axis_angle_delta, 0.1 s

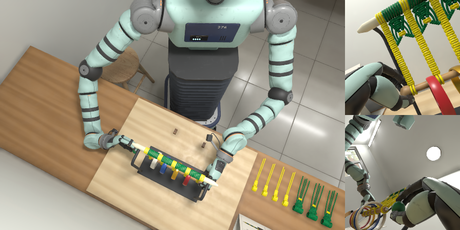R 497 -283 931, 48 87 -16, -21 28 94, 18, tips 13 23 104, 18 53 105, 4 55 105. L 618 -23 937, 43 -53 -73, -81 12 -57, 17, tips 13 -24 105, 18 -54 105, 3 -54 105. Base. Camera 659 -131 1895, -30 -1 -95, -1 100 0

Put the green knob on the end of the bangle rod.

right position: 0.1 0.2 -0.1; rotation: -0.45 -0.89 0.02 27.0; gripper: 0.4; thumb: 0.1 1.0 -0.3; index: -0.1 -0.6 -0.2; middle: 0.0 -0.3 -0.1
left position: 0.0 -0.1 0.1; rotation: -0.97 -0.16 -0.17 0.1; gripper: 0.3; thumb: 0.4 -1.8 -0.5; index: -0.1 1.1 -0.4; middle: 0.0 0.5 -0.2
base: 0.0 0.0 0.0
